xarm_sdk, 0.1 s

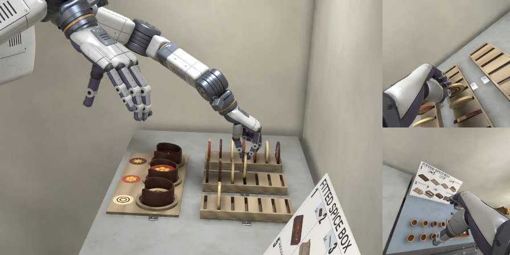R 587 -215 1217, 0 0 -100, 100 0 0, 96, tips 15 -12 123, 21 106 124, 4 106 125, -13 107 122, -28 104 102. L 606 417 904, 0 0 -100, -92 -38 0, 2, tips 15 -38 124, 23 -55 126, 6 -56 125, -10 -40 60, -21 -39 55. Base. Camera 1105 -1005 1511, -40 85 -33, 90 44 2
right.set_servo_cartesian([586.9, -215.1, 1216.6, -180.0, 0.0, 90.0])
right.set_gripper_position(850)
right.move_thumb(15.0, -12.0, 123.1)
right.move_index(21.1, 105.6, 124.2)
right.move_middle(4.0, 106.3, 125.3)
right.move_ring(-12.5, 106.7, 121.6)
right.move_little(-28.1, 104.4, 102.2)
left.set_servo_cartesian([606.1, 417.0, 904.2, 179.9, -0.2, -67.5])
left.set_gripper_position(19)
left.move_thumb(15.0, -38.3, 124.2)
left.move_index(23.4, -55.3, 125.5)
left.move_middle(5.9, -55.6, 125.5)
left.move_ring(-9.6, -39.8, 60.4)
left.move_little(-20.7, -39.3, 54.8)
base.move(0.0, 0.0, 0.0)

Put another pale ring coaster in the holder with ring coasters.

right.set_servo_cartesian([586.6, -215.2, 1216.5, -180.0, 0.0, 90.0])
left.set_servo_cartesian([601.0, 411.5, 953.3, 179.8, 2.4, -71.0])
left.set_gripper_position(0)
left.move_thumb(17.0, -52.4, 119.5)
left.move_index(21.8, -47.7, 122.6)
left.move_middle(6.3, -49.4, 122.4)
left.move_ring(-9.7, -40.0, 58.3)
left.move_little(-20.7, -39.7, 53.5)
